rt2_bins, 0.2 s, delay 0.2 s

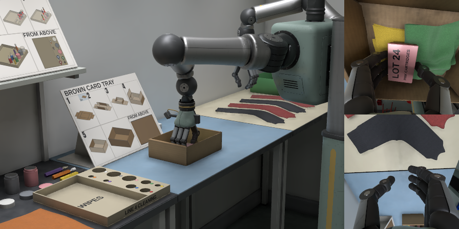R 550 -222 165, 0 0 -100, -98 -22 -1, 30, tips 0 -24 145, 23 23 147, 0 23 146, -23 23 147. L 349 338 33, -1 0 -100, 18 -98 0, 55, tips 0 37 145, 23 -36 147, 0 -35 147, -23 -36 147. Base. Camera -1010 1658 646, 71 -65 -25, -68 -74 -1

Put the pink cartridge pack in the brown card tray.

0 128 128 128 128 128 128 194 128 128 128 128 128 128 128 128 128 128 128 128 128 128 134 128 128 128 118 128 132 128 128 125 128 128 125 128 128 125 128 128 128 128
